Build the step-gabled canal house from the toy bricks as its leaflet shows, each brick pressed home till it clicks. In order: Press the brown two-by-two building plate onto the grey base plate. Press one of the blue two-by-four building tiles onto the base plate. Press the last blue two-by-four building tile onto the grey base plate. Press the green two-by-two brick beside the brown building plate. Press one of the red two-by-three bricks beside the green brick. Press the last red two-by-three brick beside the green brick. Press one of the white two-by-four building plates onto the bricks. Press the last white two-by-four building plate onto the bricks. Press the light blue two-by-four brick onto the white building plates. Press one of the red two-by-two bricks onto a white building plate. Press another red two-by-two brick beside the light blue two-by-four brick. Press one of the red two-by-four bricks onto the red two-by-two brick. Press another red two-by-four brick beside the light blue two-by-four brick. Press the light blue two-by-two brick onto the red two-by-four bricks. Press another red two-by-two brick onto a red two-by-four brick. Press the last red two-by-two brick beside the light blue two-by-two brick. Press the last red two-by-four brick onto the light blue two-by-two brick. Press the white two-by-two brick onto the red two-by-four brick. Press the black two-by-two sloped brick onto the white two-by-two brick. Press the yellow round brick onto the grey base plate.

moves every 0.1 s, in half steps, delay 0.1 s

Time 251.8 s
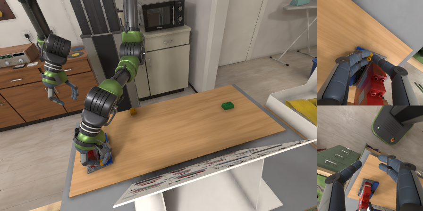C540 R385601394500600500568500574037t500472646i512527646m488527646e345572471 L436622326495600496428494431004t500512645i512492646m488490646e464567426

L485512496517500480500
L493514500
L502510503
L508506507
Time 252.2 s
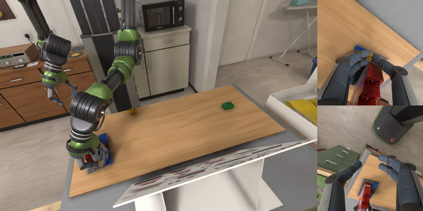C540 R385601394500600500568500574037t500472646i512527646m488527646e345572471 L434625326506600505428508431004t500512645i512492646m488490646e461563420

L506502511
L501502512
L501502504
L503502498
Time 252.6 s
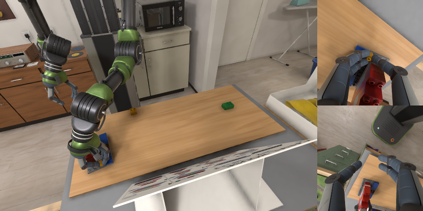C540 R385601394500600500568500574037t500472646i512527646m488527646e345572471 L434625327506600505428508431004t500512644i512492646m488489647e461564421

L502502499
L499502506
L499506506
L500508503
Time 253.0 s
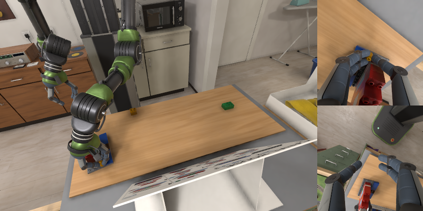C540 R385601394500600500568500574037t500472646i512527646m488527646e345572471 L434625327506600505428508431004t500512644i512492646m488489647e461564421

L500508500
hold
hold
hold
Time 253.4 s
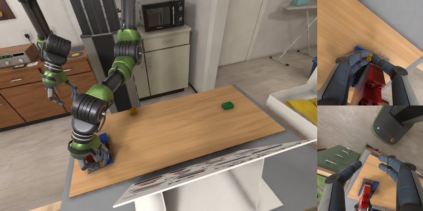C540 R385601394500600500568500574037t500472646i512527646m488527646e345572471 L434626326506600505428508431004t500512644i512492646m488490647e461563420

L500500503t500497499i500502499m500505498
L500498503t500499500i500501500m500501500
Lt500502500i500498500m500498500
L500494503t500503500i500497500m500497500
L501478504495500506500t500504500i500496500m500496500
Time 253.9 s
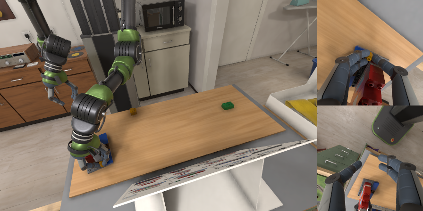C540 R385601394500600500568500574037t500472646i512527646m488527646e345572471 L434626326506600505428508431007t500513645i512491646m488488647e461563420

L504464505490500513500i500496500
L514464512490500513500t500501500i500497500
L523478520t500501500i500496500m500498500
L523492520i500496500
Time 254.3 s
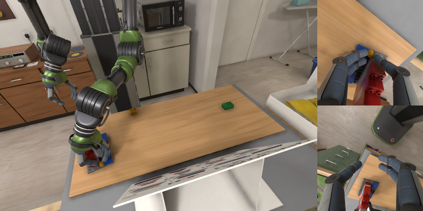C540 R385601394500600500568500574037t500472646i512527646m488527646e345572471 L436621328500600500428500431014t500516645i512486646m488485647e464566425

L518504517t500501501
L510512510t500501501m500499500
L505516506
L501516504
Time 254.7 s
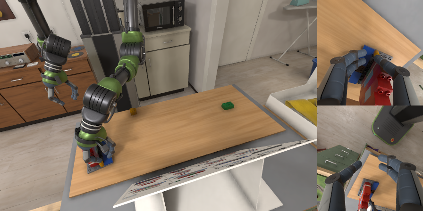C540 R385601394500600500568500574037t500472646i512527646m488527646e345572471 L438622330500600500428500431017t500518646i512483646m488483647e464567427

L500516503t500501500
L502504503
L502490503t500506501i500497501m500497500
L502470503t500506501i500497500
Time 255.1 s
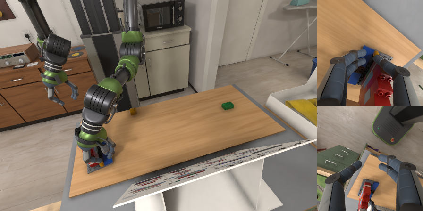C540 R385601394500600500568500574037t500472646i512527646m488527646e345572471 L438622330499600500428499431018t500518645i512483646m488483647e465567427

L500452503t500505501
L500458503t500501500
hold
Lt500499500
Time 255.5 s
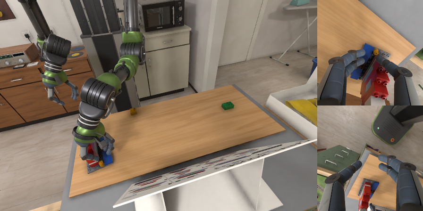C540 R385601394500600500568500574037t500472646i512527646m488527646e345572471 L438616330500600500428500431025t500522646i512480646m488480647e465567427

hold
hold
L508478497t500504500i500496500m500496500
L517456490
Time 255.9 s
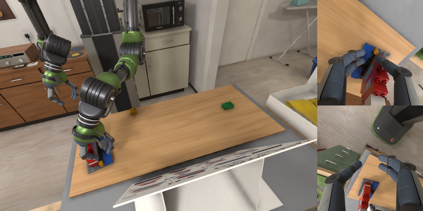C540 R385601394500600500568500574037t500472646i512527646m488527646e345572471 L438616330500600500428500431024t500521646i512480646m488480647e464567427

L534434475t500512500i500488501m500488500
L548430464t500515500i500484501m500484500
L553436461i500486500
L547454465
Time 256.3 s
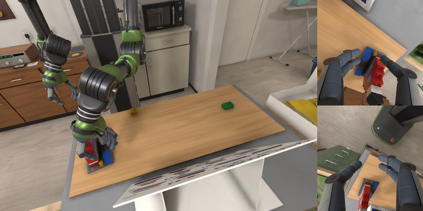C540 R385601394500600500568500574037t500472646i512527646m488527646e345572471 L444605325500600500428500431050t500534646i512468647m488468647e466565423

L532474479
L516486491
hold
hold
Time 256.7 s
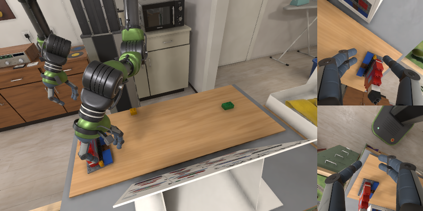C540 R385601394500600500568500574037t500472646i512527646m488527646e345572471 L449601321500600500428500431060t500539646i512462647m488462647e468563418

hold
hold
hold
hold
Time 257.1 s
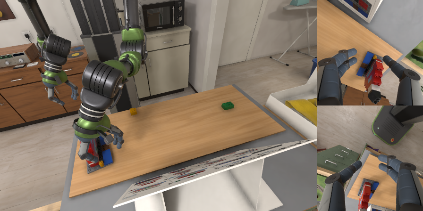C540 R385601394500600500568500574037t500472646i512527646m488527646e345572471 L449601321500600500428500431060t500539646i512462647m488462647e468562418

hold
hold
hold
hold
